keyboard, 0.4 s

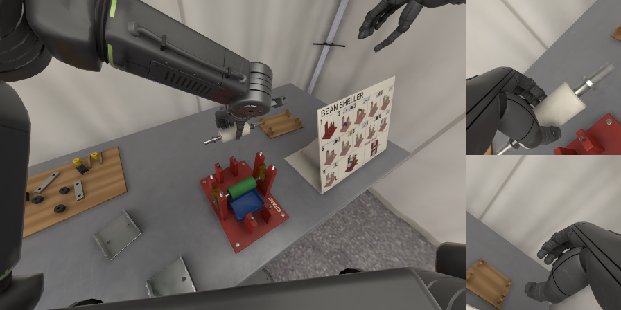R 314 109 432, -12 96 27, -41 -29 86, 35, tips 12 15 104, 18 63 105, 3 63 105, -11 64 102, -23 65 92. L 4 315 353, 1 100 1, 44 1 -90, 32, tips 12 -17 104, 17 -61 105, 3 -62 106, -10 -61 102, -23 -73 92. Base. Camera 1268, 0 77 64, 100 0 0

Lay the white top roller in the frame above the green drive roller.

L> d17 f13 s81 q1 x15
